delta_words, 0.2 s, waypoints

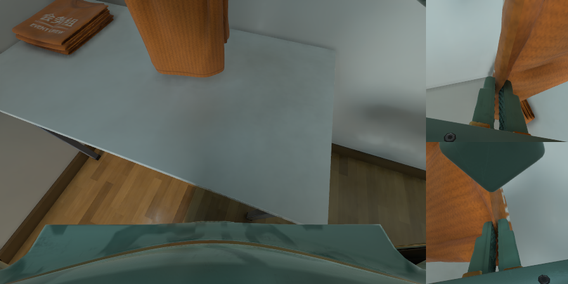R -19 92 477, -29 45 84, 9 -87 49, 5. L -179 94 501, -20 48 85, -9 86 -50, 7. Base. Head 0 63. Camera 469, 0 89 45, 100 0 0

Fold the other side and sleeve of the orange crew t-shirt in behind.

R right 1 tipaway 0 close 1 L right 0 tipaway 0 open 1 B500500500
